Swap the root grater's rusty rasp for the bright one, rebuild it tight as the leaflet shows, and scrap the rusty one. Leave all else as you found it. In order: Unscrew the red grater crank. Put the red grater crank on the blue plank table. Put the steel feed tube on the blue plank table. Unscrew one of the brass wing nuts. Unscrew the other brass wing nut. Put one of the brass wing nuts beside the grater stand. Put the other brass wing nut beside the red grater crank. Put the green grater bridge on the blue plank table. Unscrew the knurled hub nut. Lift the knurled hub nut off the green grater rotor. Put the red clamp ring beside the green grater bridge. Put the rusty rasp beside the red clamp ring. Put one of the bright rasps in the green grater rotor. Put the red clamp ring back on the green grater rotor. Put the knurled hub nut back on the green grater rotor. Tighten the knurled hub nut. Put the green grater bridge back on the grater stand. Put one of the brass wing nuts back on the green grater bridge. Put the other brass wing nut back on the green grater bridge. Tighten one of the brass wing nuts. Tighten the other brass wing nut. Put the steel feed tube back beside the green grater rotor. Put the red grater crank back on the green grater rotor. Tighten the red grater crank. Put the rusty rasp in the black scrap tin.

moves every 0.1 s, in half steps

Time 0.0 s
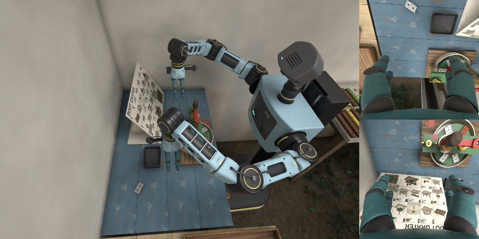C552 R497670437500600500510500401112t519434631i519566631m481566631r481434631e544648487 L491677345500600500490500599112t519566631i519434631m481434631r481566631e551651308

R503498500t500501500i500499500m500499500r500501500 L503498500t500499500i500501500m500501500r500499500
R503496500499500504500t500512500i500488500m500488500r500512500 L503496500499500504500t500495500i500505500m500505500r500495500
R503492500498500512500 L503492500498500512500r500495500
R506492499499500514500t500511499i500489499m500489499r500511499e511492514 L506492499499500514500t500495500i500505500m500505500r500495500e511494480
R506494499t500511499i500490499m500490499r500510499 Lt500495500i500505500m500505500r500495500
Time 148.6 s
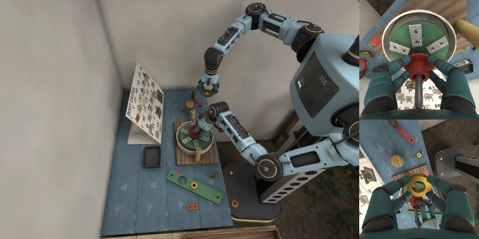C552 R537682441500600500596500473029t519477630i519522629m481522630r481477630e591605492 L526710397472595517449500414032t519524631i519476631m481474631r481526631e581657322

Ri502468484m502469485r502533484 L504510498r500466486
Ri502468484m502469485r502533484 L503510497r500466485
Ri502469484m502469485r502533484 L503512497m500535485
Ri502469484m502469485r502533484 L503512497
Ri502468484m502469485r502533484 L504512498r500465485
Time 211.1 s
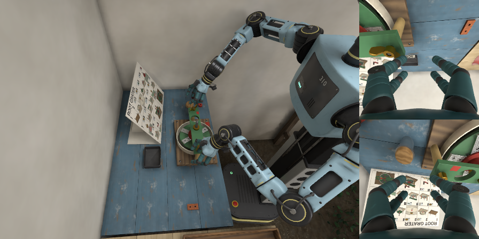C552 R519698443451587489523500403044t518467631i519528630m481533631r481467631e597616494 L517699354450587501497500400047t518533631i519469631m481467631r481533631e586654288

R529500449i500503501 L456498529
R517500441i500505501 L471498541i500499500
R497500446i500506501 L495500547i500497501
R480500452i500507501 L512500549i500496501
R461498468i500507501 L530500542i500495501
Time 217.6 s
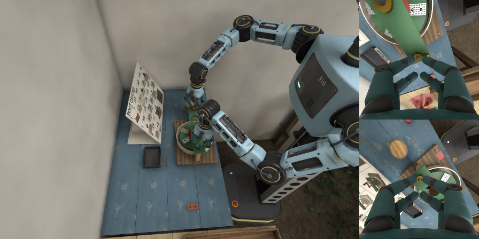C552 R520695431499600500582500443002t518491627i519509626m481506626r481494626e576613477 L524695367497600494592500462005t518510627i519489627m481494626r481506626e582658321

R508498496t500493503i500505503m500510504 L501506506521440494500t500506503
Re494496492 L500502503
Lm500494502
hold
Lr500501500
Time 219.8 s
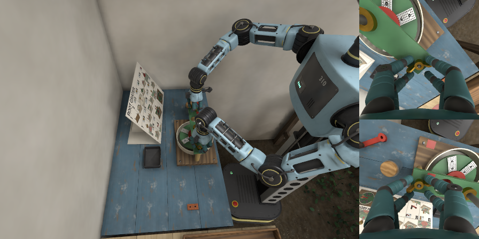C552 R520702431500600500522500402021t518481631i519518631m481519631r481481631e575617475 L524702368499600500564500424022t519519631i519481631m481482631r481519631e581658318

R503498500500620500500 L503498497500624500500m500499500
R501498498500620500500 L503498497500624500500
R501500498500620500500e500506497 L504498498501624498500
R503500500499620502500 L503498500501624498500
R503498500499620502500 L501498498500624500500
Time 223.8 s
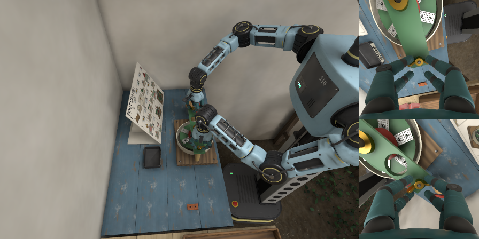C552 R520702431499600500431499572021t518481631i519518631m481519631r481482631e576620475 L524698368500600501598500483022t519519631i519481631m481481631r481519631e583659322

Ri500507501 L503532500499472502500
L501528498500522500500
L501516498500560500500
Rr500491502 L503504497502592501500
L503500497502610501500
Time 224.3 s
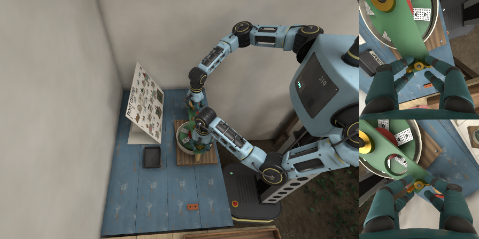C552 R520702431500600500431499572021t518481631i519518631m481519631r481482631e576620475 L524702368500600500589500455022t519519631i519481631m481481631r481519631e583659321

L501498498502618501500
Ri500508501 L501498498500620500500
L501498498500622500500
L501498498500622500500
Rr500490502 L503498500500622500500m500499501
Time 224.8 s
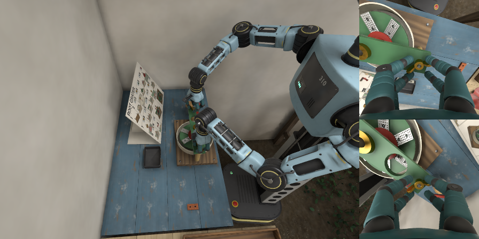C552 R520702431500600500431500572021t518481631i519518631m481519631r481482631e576620475 L524702368500600500520500402021t519519631i519481631m481482631r481519631e578655314

L503498500500622500500
L504498498500624500500
L504498498500624500500
Ri500509502r500490501 L504500498500624500500m500497501
L504500498500626500500m500496501
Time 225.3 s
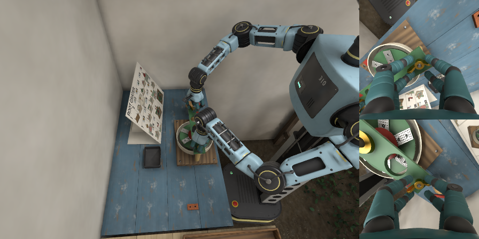C552 R520702431500600500431500572021t518481631i519518631m481519631r481482631e576620475 L524702368500600500436500423020t521518631i519481631m481484631r481519631e574650309

Rr500489502 L504500495500628500500t497502500m500495501
L504500495500628500500t496502500
L504500495500630500500t495503500m500493501
Ri500510502 L504500495500630500500
L502500494500626500500t494504501m500492502
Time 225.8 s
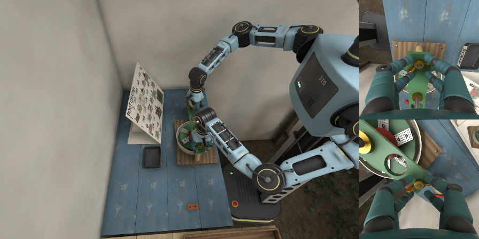C552 R520702431499600500431499572021t518481631i519518631m481519631r481481631e576620475 L524702369500600500400500499019t523516630i519481631m481485630r481519631e570646307

L502500494500616500500t493505501m500491502
L502500494500584500500t492506501m500490502
Lt491507501m500489502
Ri500511502 Lt488511502m500486502
L498506493501522498500t491515503m500480504
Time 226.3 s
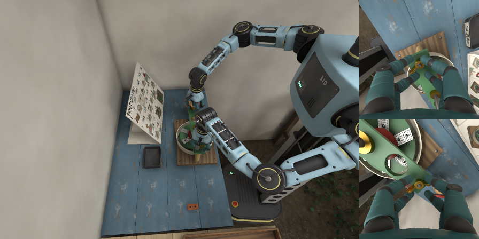C552 R520702431499600500431499572022t518481631i519519631m481519631r481482631e576620475 L524701368500600500407500537012t519510628i519481631m481495625r481519631e568643305

Lt493517503m500475507
Rr500488502 Lt493520504m500471508
R501500498500502500500 L502506501502506501500t493522504m500467508
R501500498500486500500 L502506501502484501500t492524505m500464509
R501498498500466500500r500487502 L502506501502454501500t492526505m500461509
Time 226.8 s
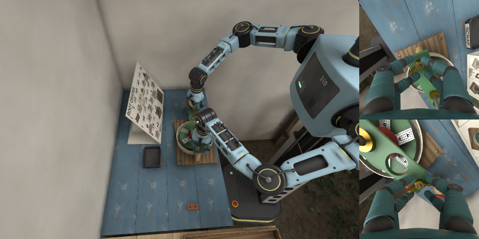C552 R520702430499600500427499569025t518481631i519522632m481519631r481479631e576620475 L524701368500600501405500531013t518511628i519481631m481495625r481519631e568643305

R501496498500444500500 L502506501500424500500t493527505m500458508
R500492500500432500500i500503501 L500502503500408500500t493528503m500455507
R500478503500448500500i500494499r500505500e497484503 L501486506499424502500t496526503m500455506
R501460506500470500500i500492499r500509499 L505468507502450501500m500459503
R501438511500480500500i500493498r500510498 L515458517518462507500t505492499i500507498m500513498r500493498
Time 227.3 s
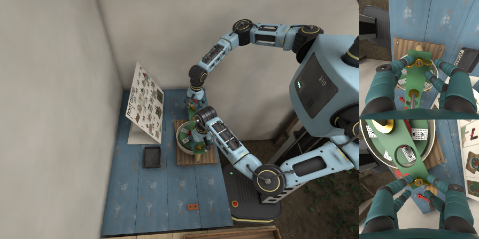C552 R520698431499600500408499538025t518481631i519522632m481519631r481476632e576618476 L524698369500600501402500478041t511538633i519481631m481451634r481519631e570645306

R500428518500470500500t500493500i500502499m500507500r500500499 L528466528535456513500t507471494i500520492m500547490r500480492
R498436540500442500500t500481500i500516499m500519500r500485499 L543482545555440524500t506500499i500504500m500506499r500496500
R493454562501414498500t500481500i500518500m500519500r500483500 L553492559567426534500t503503500i500501502m500487498r500500502
R490484582503392500500e521486525 L560500569572418548500t501498501i500497504m500490500r500503504e624580456
R488512588503386500500e518494520 L563506575570414557500t501495500m500508499r500499502e645588484
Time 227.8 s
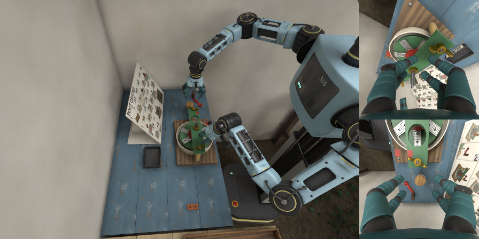C552 R518688443499600500401499485060t518462631i519538631m481537631r481463631e580612482 L532696380468588534425498434017t518523631i519489631m481468632r481511631e584656296

R491548578502398501500t500499500 L562518576562416566500t500495500m500506500
R493576562500418500500 L560532575554420570500t500495500i500501500m500506500
R496594540500446500500 L553556564541432564500m500506500
R498600524502466501500 L545576549528450551500t500495500
R498596512502482501500 L533588532515470533500t500495500m500506500
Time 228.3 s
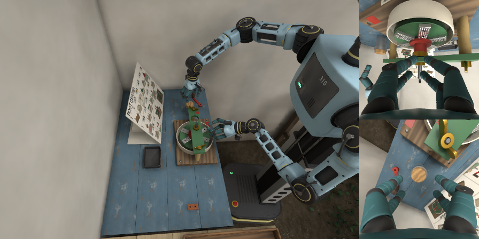C552 R517705454500600500420500439062t518461631i519539631m481538631r481462631e581618482 L541706394419552528468500405009t518516631i519490631m481479632r481509631e615671307

R500584503 L520584516508486519500t500495500m500506500
R500556497 L511558506t500495500m500506500
Lt500496500m500506500
R503506497 Lm500506500
Lt500497499i500504498m500505498r500497498
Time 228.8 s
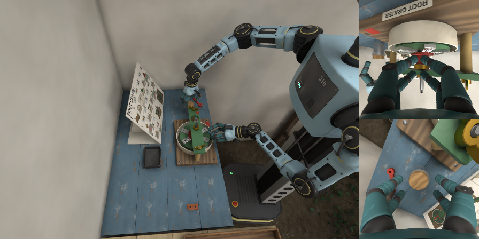C552 R517714454500600500422500438062t518461631i519539631m481538631r481462631e580623478 L543715395415547526471501404003t518510631i519490631m481487632r481509631e619672313

Lt500499500i500500499m500504500r500500499
R503502497 Li500499500m500503500r500501500
R503520497 Lt500501500
R503542497 Li500499501r500501501
R501550498
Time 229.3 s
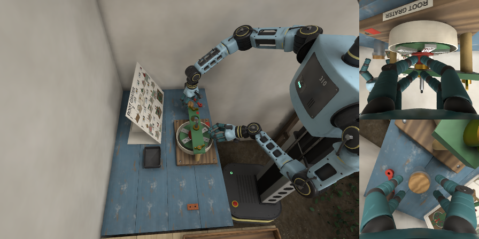C552 R517719454500600500422500438062t518461631i519539631m481538631r481462631e580625477 L543715396415547526471500404003t518509631i519490631m481490631r481510631e619672313

R501546498e486522473
R501528498
hold
hold
Rt500506500i500494500m500494500r500506500
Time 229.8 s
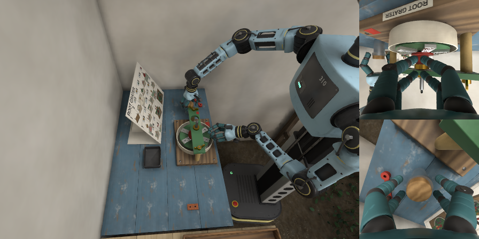C552 R517724454499600500422500438062t518461631i519539631m481538631r481462631e578628474 L543715395415547526471500404003t518510631i519490631m481491631r481510631e619672313

Rt500512500i500488500m500488500r500512500
Rt500512500i500488500m500488500r500512500
Rm500492500r500508500
Rt500505499i500491498m500491498r500509498
Rt500514495i500477492m500475492r500524492
Rt500523490i500464484m500462483r500537483
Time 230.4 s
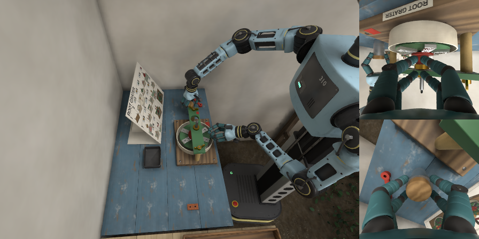C552 R517724454499600500422500438038t519473631i519527631m481529631r481472631e578628474 L543715396415547526471500404003t518510631i519490631m481491631r481510631e619672313

Rt500517494i500473490m500470489r500529489
Rt500514495i500476491m500473490r500526490
Rt499514496
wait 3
R503470497
R503442497
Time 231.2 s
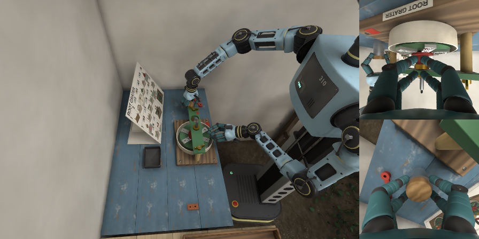C552 R517723454499600500422500438036t519474630i519526630m481528631r481473631e579627475 L543715396415547526471500404003t518510631i519490631m481491631r481510631e619672313

R503418497500502500500
R504408495t500517495i500472489m500469488r500529488
R504400493501504498500t500519494i500469487m500465485r500533486
R502396488501504498500t499522492i500465484m500462482r500536483
R502396481501506498500
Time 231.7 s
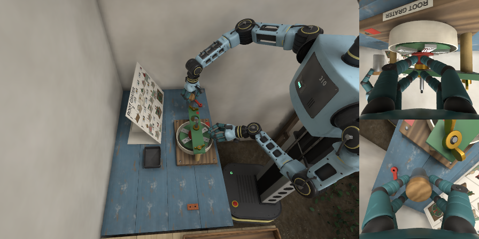C552 R517704453499600501420500439035t519475630i519526630m481527631r481474631e581618482 L543715396415547526471500404003t518510631i519490631m481491631r481510631e619672313

R505396475498510499500e501454514
R505394465498514499500
R508394452498520499500
R510404428500530500500
R513420405500542500500
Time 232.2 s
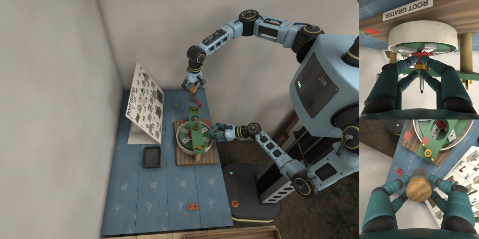C552 R518683445499600500414499449035t519475630i519526630m481527631r481474631e582609484 L543715396415547526471500404003t518510631i519490631m481491631r481510631e619672313

R514448385500550500500
R515474378500554500500e455496448
R515496383500552500500e456500446 Le496500502
R515508399500546500500e462504448
R514524426498534499500e473512460
